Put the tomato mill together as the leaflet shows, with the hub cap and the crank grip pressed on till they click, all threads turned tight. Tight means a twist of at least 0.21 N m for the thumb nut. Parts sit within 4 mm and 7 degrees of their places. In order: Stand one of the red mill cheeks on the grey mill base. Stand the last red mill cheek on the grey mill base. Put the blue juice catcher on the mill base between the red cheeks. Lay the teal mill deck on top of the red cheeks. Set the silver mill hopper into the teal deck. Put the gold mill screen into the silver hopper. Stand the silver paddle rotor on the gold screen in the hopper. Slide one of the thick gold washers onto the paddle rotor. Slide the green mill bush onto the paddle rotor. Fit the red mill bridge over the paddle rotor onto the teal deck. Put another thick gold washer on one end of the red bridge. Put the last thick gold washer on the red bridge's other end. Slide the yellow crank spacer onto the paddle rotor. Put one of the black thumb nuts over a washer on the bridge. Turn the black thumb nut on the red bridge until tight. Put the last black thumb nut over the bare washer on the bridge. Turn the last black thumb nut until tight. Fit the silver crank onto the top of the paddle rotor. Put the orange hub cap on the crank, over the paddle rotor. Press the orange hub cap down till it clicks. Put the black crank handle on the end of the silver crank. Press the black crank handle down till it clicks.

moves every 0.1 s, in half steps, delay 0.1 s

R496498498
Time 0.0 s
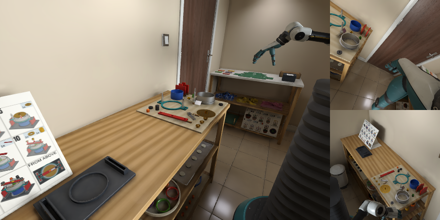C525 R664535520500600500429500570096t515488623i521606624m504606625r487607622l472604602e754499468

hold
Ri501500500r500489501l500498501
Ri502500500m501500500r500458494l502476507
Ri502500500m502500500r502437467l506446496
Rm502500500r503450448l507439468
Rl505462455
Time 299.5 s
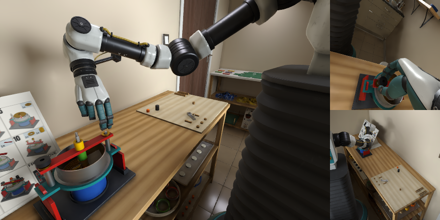C525 R455558349502600503555501416022t515529625i523566625m506565625r490543556l478542551e514514388

R503510499
R503508499
R503506499
R504502500500506500500
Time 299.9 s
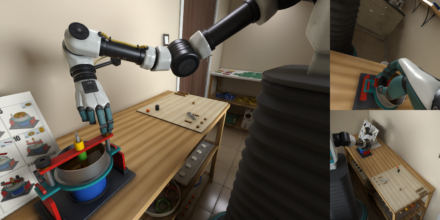C525 R455561349502600503555502416022t515529625i523566625m506564625r490543556l478542551e514515386

R504498500500518500500
R504498502500542500500
R502498501500564500500
R504498502500584500500
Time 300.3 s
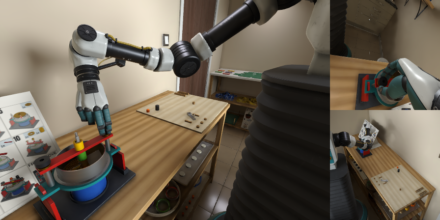C525 R455561349503600503530502405021t515529625i523566625m506564625r490543556l478542551e518517396

R504498502499594502500
R504498502499598502500
R504498500500596500500
R503498499500592500500
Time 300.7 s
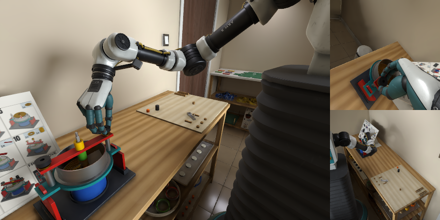C525 R456561350504600501465502406021t514529625i523566625m506564625r490543556l478542551e528520413

R503498497499592502500
R503498497499592502500
R505498498500596500500
R503498499500600500500
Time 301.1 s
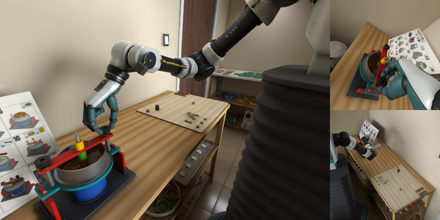C525 R456561350503600498415502448021t514529625i523566625m506565625r490543556l478542551e538528411

R503498497502602501500
R503498497502602501500
R503498497503602499500
R503498497503600499500
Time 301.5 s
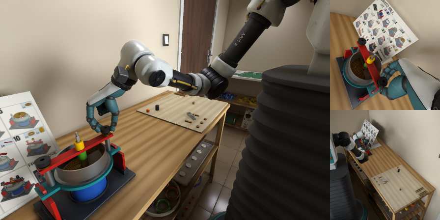C525 R456561350501600496404502527022t514529625i523566625m506565625r490543556l478542551e544539388

R503498497503600499500
R503498497502596501500
R503498497500588500500
R503498497501566498500
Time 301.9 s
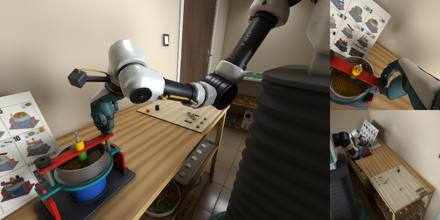C525 R456561349498600496435501576021t514529625i523566625m506565625r490543556l478542551e541537368

R503498497501538498500
R503496499501518498500
hold
R504498500500502500500
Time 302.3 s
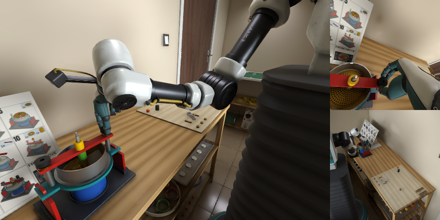C525 R456561349498600497450502587021t514529625i523566625m506565625r490543556l478542551e538535364

hold
Rt502514496m500494498
Rt501507498i500497499m500497499
Rt500499500i500501500m500501500
Rt500497500i500502500m500502500
R503496499t500496500i500504500m500504500
Rt500492500i500507500m500506500r500499502l500499502
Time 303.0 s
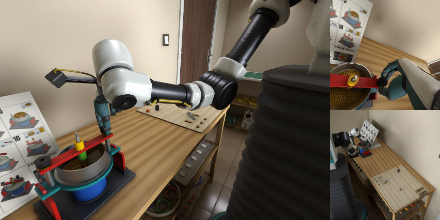C525 R456561349498600497450502587026t514527625i524568625m506567625r490543556l478542551e539535364

Rt501495500r500499504l500499503
Ri500501500r500497505l501497504
Rr500499506l501499505
R502496501503500499500m501500500
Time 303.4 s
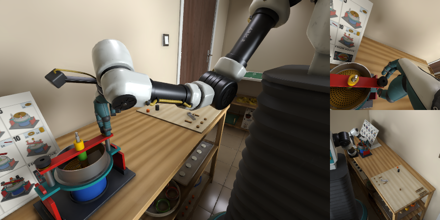C525 R456561349498600497450502587036t515521625i524573625m506572625r490540561l479539555e539535364

R500496500506500496500r499501503l500500503
R500496500506496496500t500501500r500500502
R502496501503488499500r500500502l500500502
R502496501500470500500
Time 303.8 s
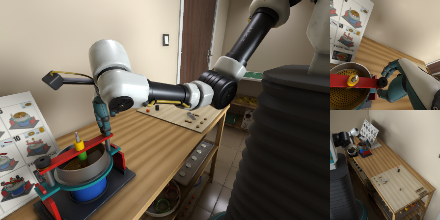C525 R456561349500600500448500586036t515521625i524572625m507572625r490541565l478539558e538535363

R502496501500444500500r500500501
R502496501500422500500
R502496501500410500500
R503496499500402500500
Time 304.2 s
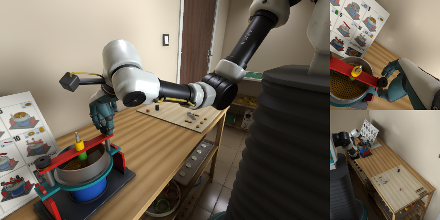C525 R455561349501600500417500556035t515522625i524572625m507572625r490541566l478539560e543539375

R503498499500400500500
R503498499498400499500
R503496499498400499500
R501496498498400499500
